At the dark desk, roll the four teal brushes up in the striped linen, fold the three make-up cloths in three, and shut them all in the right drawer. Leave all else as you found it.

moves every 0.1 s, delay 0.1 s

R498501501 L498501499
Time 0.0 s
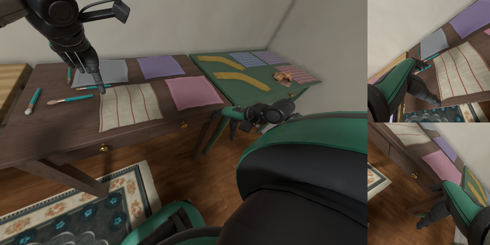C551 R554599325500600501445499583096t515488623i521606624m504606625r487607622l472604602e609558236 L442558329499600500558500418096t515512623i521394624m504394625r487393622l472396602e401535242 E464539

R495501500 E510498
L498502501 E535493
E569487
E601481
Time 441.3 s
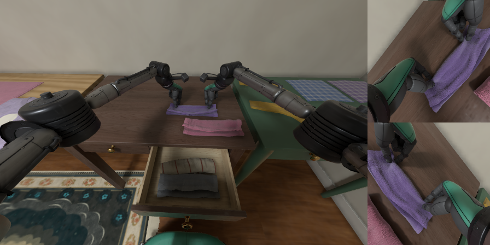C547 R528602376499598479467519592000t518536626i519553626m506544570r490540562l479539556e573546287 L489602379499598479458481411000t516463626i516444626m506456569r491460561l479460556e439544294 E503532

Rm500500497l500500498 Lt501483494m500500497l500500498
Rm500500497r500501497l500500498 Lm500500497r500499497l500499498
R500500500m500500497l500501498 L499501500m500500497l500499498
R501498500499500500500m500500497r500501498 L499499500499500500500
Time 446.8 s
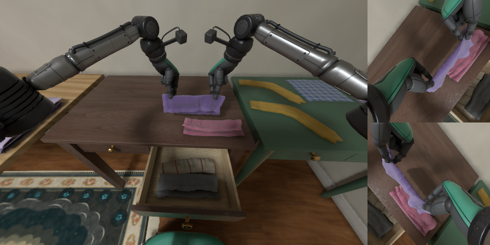C547 R527569349498592460467537587000t518536626i519553626m506545562r490543556l478542551e588534282 L487569351498591460458463417000t516462625i516444626m506455563r490457556l478458551e421531291 E503532

R499499475499499500500 L497499474
R499499475 L497499474e481498491
R499499475 L496500474
R498500475 L496499473
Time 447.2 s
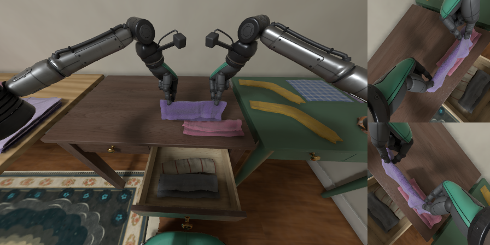C547 R527569340498591460467537586000t518536626i519553626m506545562r490543556l478542551e594535279 L486569341498591460458463417000t516462625i516444626m506455563r490457556l478458551e413532288 E503532

R498501474 L496500473
R498501474499500500500 L497500473
R499501473 L497502473
R499501473 L497502473
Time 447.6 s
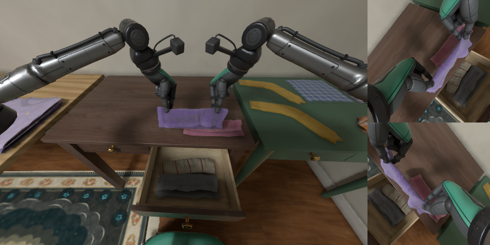C547 R526570329498591459467538586000t518536626i519553626m506545562r490543556l478542551e599536275 L485569330498591460458463417000t516462625i516444626m506455563r490457556l478458551e407532284 E503532

R498502472499500500500e512499490 L496502473
R498503473 L496502473499500501500
R498504473 L496504473
R498504473499500500500 L497505473
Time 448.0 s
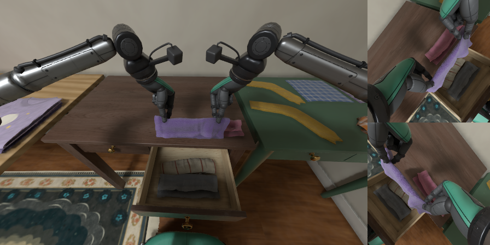C547 R525571319498591459467538586000t518536626i519553626m506545562r490543556l478542551e604537272 L484570320498591459459462417000t516462625i516444626m506455563r490457556l478458551e401534281 E503532

R498504474 L497505474499500500500
R498505475 L497504475e489499491
R498506475 L496505475e490499491
R498507475499500500500 L497507475499500500500e490500491
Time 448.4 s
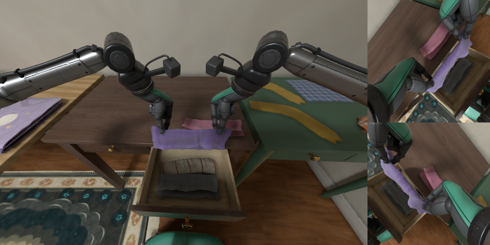C547 R524573308498591459467538586000t518536626i519553626m506545562r490543556l478542551e607538268 L483572310498591459459462417000t516462625i516444626m506455563r490457556l478458551e397534277 E503532

R498509475 L497509475
R498511475498499500500 L497511475498500500500
R499514475 L497514476
R499515477499500500500 L498516477
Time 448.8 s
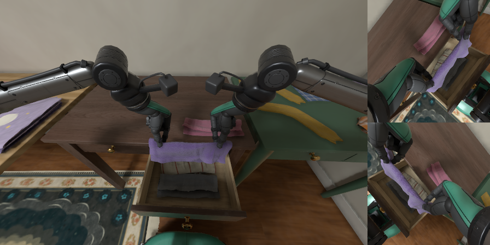C547 R523576299498590457466540585000t518536626i519553626m506545562r490543556l478542551e610539265 L482576300498590457459460418000t516462625i516444626m506455563r490457556l478458551e393535273 E503532

R499517478 L498517478
R499517479499500500500 L497517479
R499519481 L497518481
R499520484e504503494 L498519483499500500500
